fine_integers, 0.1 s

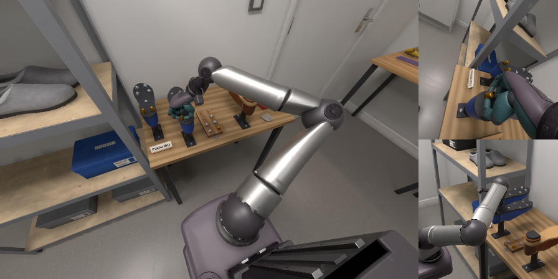R 474 39 167, 0 0 -100, 46 89 0, 6, tips 18 32 106, 18 62 108, 7 44 74, -10 40 66, -22 39 59. Base. Camera 10 122 626, 56 -25 -79, -40 -91 0
47379,3866,16726,7375,30518,-12,559,1773,3198,10625,1781,6164,10824,653,4351,7418,-997,4031,6615,-2175,3943,5920,0,0,0

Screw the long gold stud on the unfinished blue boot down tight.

47356,3784,16660,8703,30179,-13,214,1773,3498,10425,1881,5564,10524,653,4351,7118,-997,4031,6315,-2075,3943,5720,4,-12,0
